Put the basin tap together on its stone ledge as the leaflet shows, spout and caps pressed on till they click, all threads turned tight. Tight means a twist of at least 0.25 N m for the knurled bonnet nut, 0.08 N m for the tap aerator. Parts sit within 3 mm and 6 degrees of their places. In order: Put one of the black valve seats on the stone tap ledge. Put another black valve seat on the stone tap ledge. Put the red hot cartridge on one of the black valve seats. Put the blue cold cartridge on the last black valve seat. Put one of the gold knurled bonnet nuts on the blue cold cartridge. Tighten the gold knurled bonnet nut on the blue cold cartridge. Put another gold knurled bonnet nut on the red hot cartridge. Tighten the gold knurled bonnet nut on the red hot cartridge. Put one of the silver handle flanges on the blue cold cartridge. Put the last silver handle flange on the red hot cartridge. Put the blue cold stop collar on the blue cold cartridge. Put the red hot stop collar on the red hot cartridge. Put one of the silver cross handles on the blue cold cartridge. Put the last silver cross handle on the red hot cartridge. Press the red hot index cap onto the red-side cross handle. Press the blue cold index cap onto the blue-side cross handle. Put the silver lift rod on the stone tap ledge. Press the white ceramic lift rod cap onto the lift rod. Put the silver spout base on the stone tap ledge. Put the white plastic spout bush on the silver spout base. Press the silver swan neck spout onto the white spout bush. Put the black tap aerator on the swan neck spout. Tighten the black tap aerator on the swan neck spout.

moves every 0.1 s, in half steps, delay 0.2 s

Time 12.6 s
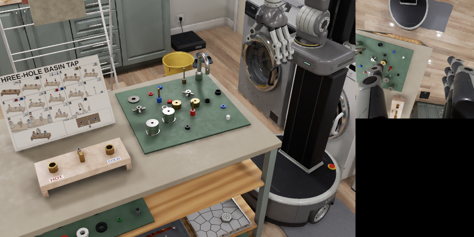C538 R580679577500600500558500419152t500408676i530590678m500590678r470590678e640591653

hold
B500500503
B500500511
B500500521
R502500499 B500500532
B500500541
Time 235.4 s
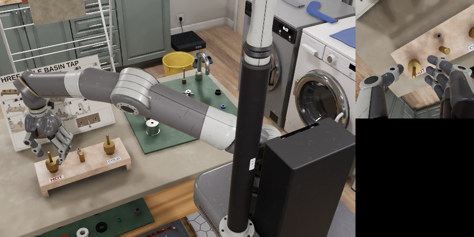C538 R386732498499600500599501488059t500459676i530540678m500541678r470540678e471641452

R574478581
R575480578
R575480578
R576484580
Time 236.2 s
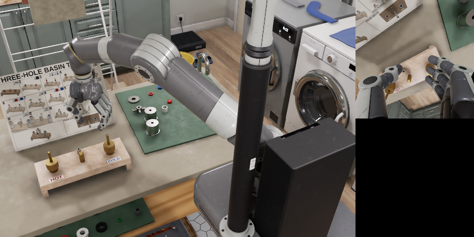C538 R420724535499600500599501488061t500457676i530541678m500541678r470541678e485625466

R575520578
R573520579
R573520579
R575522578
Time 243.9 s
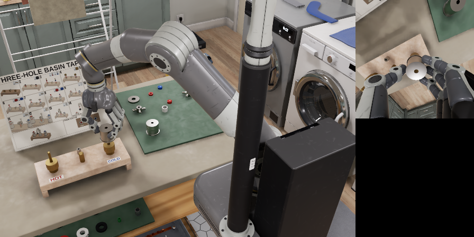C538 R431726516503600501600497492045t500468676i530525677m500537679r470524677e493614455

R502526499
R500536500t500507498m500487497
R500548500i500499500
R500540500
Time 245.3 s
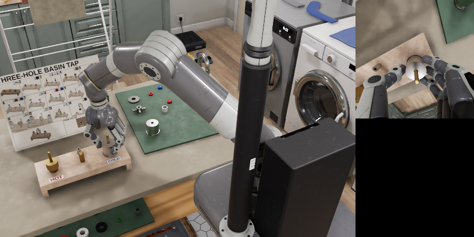C538 R431741516503600501600497491048t500466676i530526678m500537679r470525677e488619456

Ri500504500
Ri500506500m500499499r500506500
Rm500496499r500505501
Rt500500499m500495499r500504501
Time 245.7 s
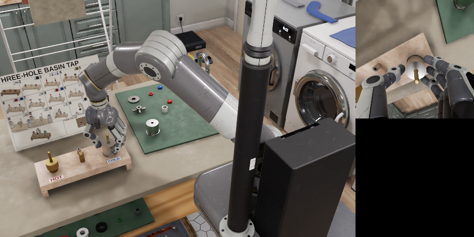C538 R431741516503600501600497491055t500463676i530531678m500541679r470530677e488619456

hold
hold
R500484500m500497500r500501500
R502466504t500496501i500505501m500502500r500506500
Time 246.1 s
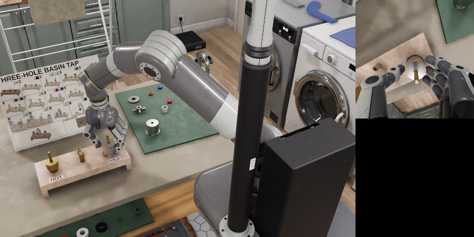C538 R431741516503600501600497491051t500462675i530535678m500537678r470534678e488619456

R511446512t500494500i500507500m500505499r500507500
R523438526i500506500r500506500
R542458550498500501500m500504500
R560488570t500498500
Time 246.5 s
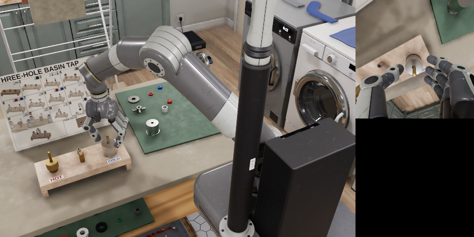C538 R434730519503600501600498491059t500458676i530540678m500540678r470540678e493615456

R568510582499500503500
R568518582
R570520581
R570520581
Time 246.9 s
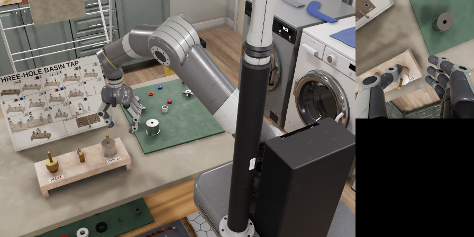C538 R446730534501600500600499492062t500457676i530541678m500542678r470541678e496613463

R570520581
R566520578499500503500
R558530567
R546538553
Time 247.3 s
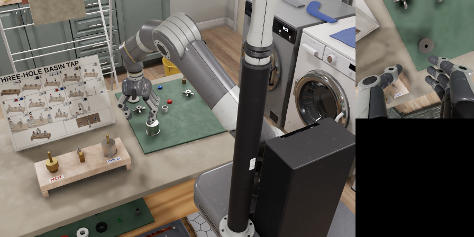C538 R462735554500600500600500492062t500456676i530541678m500542678r470541678e498616477

R525540530
R507534510
R503520501
hold
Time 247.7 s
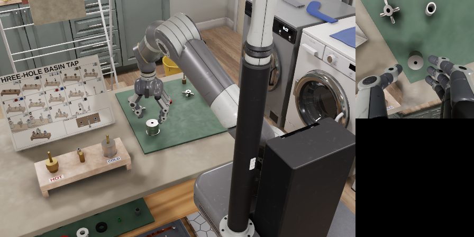C538 R469744562500600499600500492062t500456676i530541678m500542678r470541678e497621484

hold
hold
hold
hold
hold
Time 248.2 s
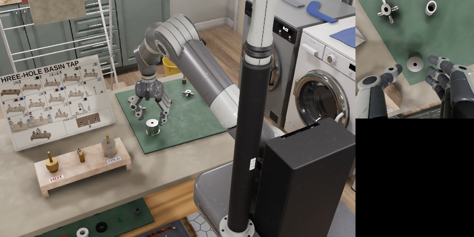C538 R469744562500600500600500492062t500456676i530541678m500542678r470541678e497621484

R500510500
R500522500
R500532500
R500538500
R500532500
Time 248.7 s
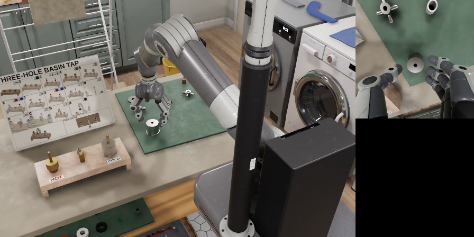C538 R469748562500600500600500492062t500456676i530541678m500542678r470541678e496623486

R500522500
R502512499
hold
hold
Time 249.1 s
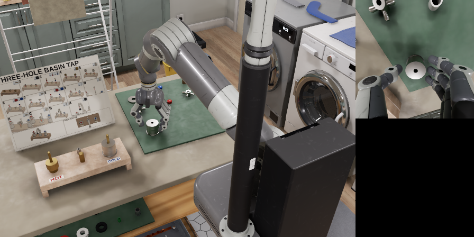C538 R469754562500600500600500492062t500456676i530541678m500542678r470541678e494625487

Rt500504500i500496500m500496500r500496500
Rt500512500i500488500m500488500r500488500
Ri500488500m500488500r500488500
Rt500503500i500499500m500498500r500499500
Rt500507498i500499499m500497499r500498499
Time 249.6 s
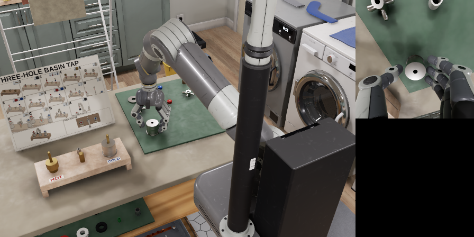C538 R469754562500600500600500492055t500460676i530537678m500538678r470537678e495625487

Rt500516495i500495498m500491497r500495498
Rt500522492i500490497m500488496r500490497
Rt500519494m500487497
Rt500519495i500492499m500479496r500492499
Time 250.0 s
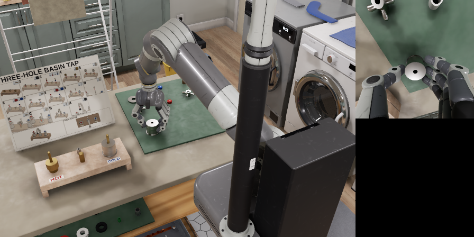C538 R469754562500600500600500492045t500468675i530529677m500536678r470529677e494625487

Ri500493499m500475494
Ri500493499m500474494r500495499
R500498500t500515496i500495499m500477495r500498500
R495486496t500513496i500498500m500482497r500501500
